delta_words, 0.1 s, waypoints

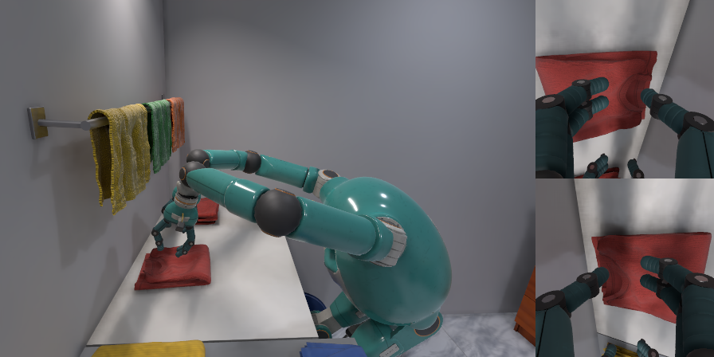R -275 455 898, -29 96 -7, 94 30 18, 34, tips 0 -26 145, 12 25 146, -12 25 147. L -250 452 750, -30 95 2, -94 -29 -18, 35, tips 0 26 146, 12 -25 147, -12 -26 147. Base. Camera 1356, 2 29 96, 100 -6 0

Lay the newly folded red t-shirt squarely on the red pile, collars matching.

R right 4 up 6 away 2 tipleft 1 open 1t500499500i500500500m500500500 L right 4 up 6 tipaway 0 close 1t500500500i500499500m500500500 B500500500
